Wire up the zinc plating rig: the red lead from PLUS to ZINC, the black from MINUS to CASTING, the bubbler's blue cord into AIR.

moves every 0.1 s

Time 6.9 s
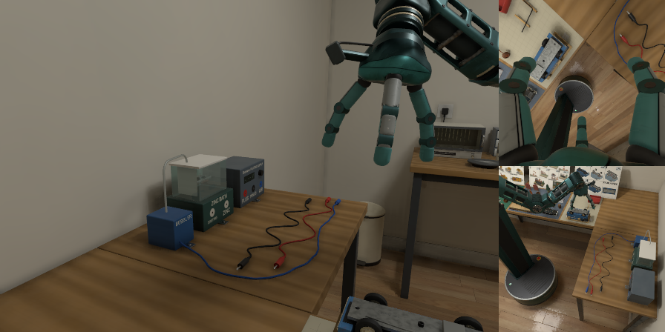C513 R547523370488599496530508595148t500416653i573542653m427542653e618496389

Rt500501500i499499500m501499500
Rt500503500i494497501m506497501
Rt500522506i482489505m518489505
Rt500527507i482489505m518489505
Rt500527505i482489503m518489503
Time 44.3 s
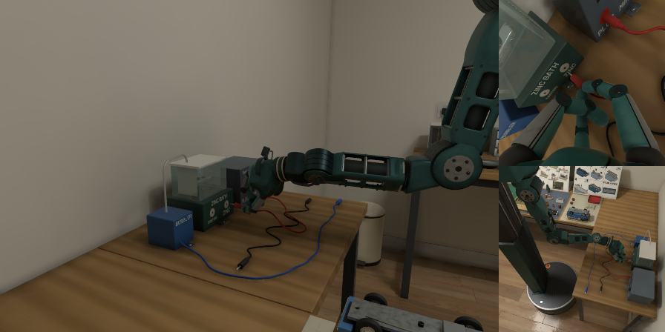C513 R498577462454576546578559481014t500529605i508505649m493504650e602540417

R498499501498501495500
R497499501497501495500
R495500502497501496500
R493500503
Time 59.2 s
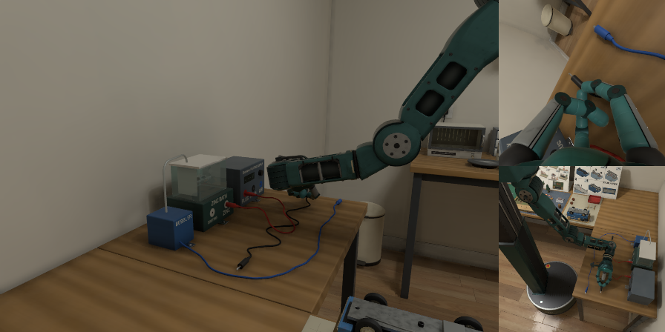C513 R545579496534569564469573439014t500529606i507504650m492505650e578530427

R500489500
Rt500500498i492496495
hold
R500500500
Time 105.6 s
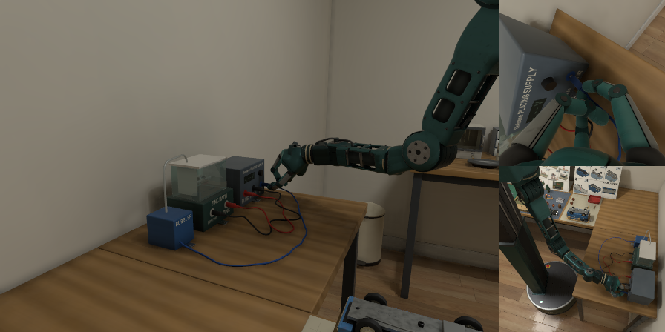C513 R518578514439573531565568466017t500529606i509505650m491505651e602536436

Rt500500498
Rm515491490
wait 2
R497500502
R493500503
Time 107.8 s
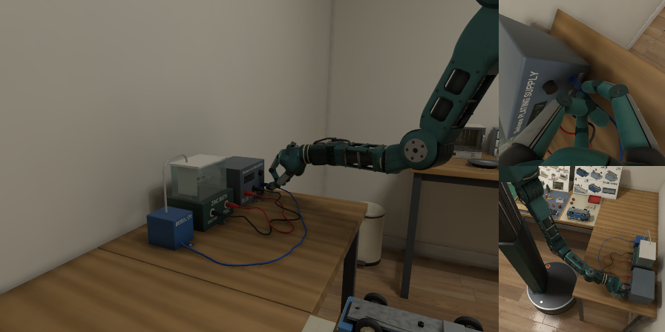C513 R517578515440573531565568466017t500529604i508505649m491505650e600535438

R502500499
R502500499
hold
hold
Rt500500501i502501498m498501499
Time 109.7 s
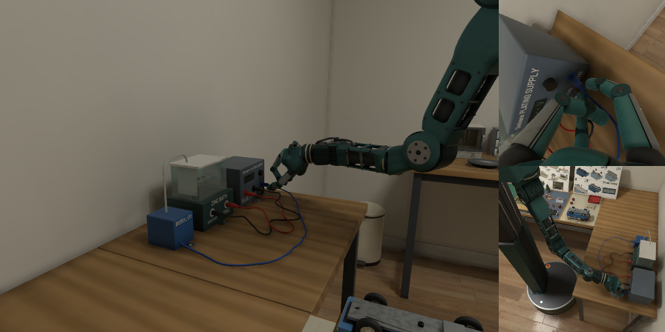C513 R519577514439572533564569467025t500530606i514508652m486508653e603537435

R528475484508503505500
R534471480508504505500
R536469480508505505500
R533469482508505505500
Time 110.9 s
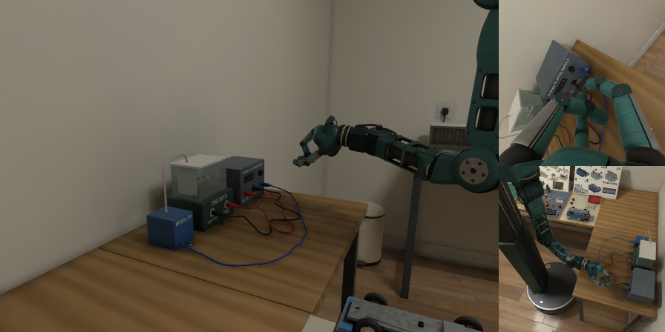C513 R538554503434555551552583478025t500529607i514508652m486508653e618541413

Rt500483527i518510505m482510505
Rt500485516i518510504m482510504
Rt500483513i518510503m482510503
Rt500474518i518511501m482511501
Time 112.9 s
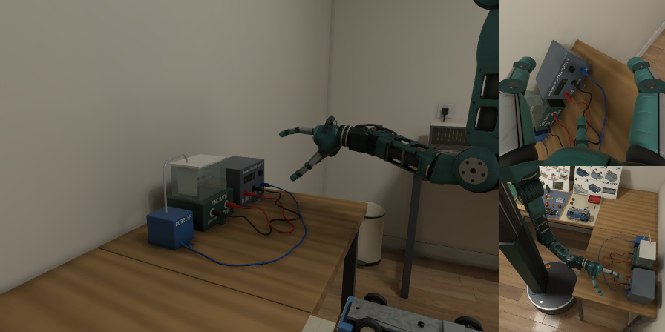C513 R538554504434555551552583478148t500415652i573542653m427542653e618541413

hold
hold
hold
hold
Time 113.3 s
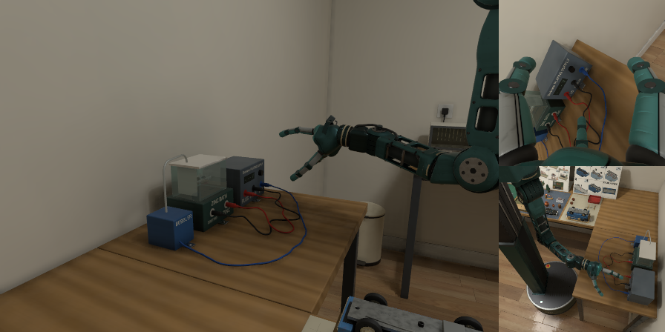C513 R538554504434555551552583478148t500415652i573542653m427542653e618541413

done
